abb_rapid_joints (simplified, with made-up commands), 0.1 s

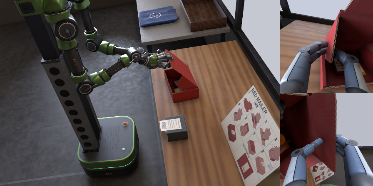R joints -23 -8 117 -11 -65 15, 589 -60 243, 98 16 -9, 9 1 100, 11, tips 0 -18 144, 12 10 146, -12 10 146. L joints -18 -7 90 81 -22 19, 611 55 130, 96 2 -27, 4 -100 7, 0, tips 0 12 144, 12 -2 143, -12 -5 145. Torso joints 677. Base. Camera 544 -1429 1235, -10 74 -67, 99 0 -15
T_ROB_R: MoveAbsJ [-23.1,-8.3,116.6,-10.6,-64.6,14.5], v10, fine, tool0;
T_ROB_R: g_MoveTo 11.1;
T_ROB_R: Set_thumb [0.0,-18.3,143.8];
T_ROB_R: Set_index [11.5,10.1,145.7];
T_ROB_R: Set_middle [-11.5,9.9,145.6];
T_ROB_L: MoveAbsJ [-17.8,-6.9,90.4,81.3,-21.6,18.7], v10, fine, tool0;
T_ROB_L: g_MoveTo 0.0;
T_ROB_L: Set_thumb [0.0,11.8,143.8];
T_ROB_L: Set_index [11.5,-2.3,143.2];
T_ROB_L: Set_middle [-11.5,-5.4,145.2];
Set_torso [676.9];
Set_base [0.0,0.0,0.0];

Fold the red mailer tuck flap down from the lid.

T_ROB_R: MoveAbsJ [-23.1,-8.3,116.6,-10.6,-64.4,14.5], v10, fine, tool0;
T_ROB_R: g_MoveTo 0.0;
T_ROB_R: Set_thumb [0.0,-13.3,142.7];
T_ROB_R: Set_index [11.5,4.1,143.7];
T_ROB_R: Set_middle [-11.5,3.9,143.6];
T_ROB_L: MoveAbsJ [-17.7,-6.9,90.4,81.0,-21.6,19.0], v20, fine, tool0;
T_ROB_L: Set_thumb [0.0,2.8,139.8];
T_ROB_L: Set_index [11.5,12.2,134.7];
T_ROB_L: Set_middle [-11.5,-2.3,143.9];
Set_base [-0.2,0.0,0.0];
